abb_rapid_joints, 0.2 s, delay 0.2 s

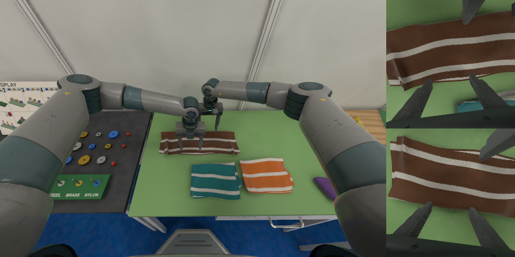R joints 82 18 -100 75 -94 77 58, 687 -82 855, 0 0 -100, -1 100 0, 86. L joints 86 16 -107 99 82 -73 86, 558 13 852, 1 0 -100, 1 -100 0, 86. Torso joints 743. Base. Head 0 48. Camera 136 0 1466, 67 0 -75, 0 -100 0
T_ROB_R: MoveAbsJ [82.4,18.1,-99.6,75.4,-94.4,76.8,57.9], vmax, fine, tool0;
T_ROB_R: g_MoveTo 85.6;
T_ROB_L: MoveAbsJ [85.8,16.1,-107.1,99.0,82.2,-72.7,85.6], vmax, fine, tool0;
T_ROB_L: g_MoveTo 85.6;
Set_torso [742.9];
Set_base [0.0,0.0,0.0];
Set_head [0.1,48.0];

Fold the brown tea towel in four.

T_ROB_R: MoveAbsJ [81.1,12.4,-101.2,70.5,-94.6,74.8,59.0], vmax, fine, tool0;
T_ROB_L: MoveAbsJ [83.6,11.0,-107.1,93.9,81.3,-72.2,86.0], vmax, fine, tool0;
Set_torso [742.0];
Set_base [0.0,0.1,0.0];
